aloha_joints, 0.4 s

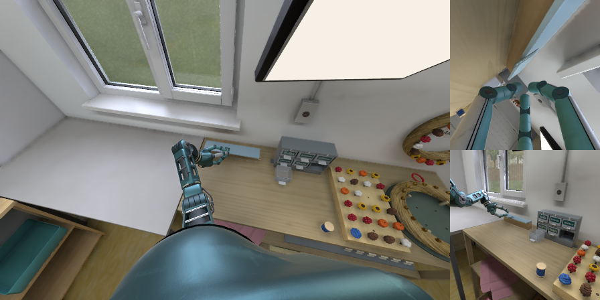R joints -1 32 66 -36 -103 63, 572 -193 119, 18 -94 -30, 36 -22 91, 14, tips 0 -15 153, 13 8 152, -13 8 152. Torso joints 683. Base. Camera 102 -25 772, 59 -21 -78, -33 -94 0
[-0.018, 0.564, 1.155, -0.632, -1.796, 1.095, 0.09, 0.000, -0.015, 0.153, 0.013, 0.008, 0.152, -0.013, 0.008, 0.152, 0.683, 0.000, 0.000, 0.000]

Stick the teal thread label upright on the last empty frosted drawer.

[-0.014, 0.576, 1.122, -0.622, -1.787, 1.090, 0.16, 0.000, -0.022, 0.153, 0.019, 0.012, 0.152, -0.019, 0.012, 0.152, 0.683, 0.000, 0.000, 0.000]
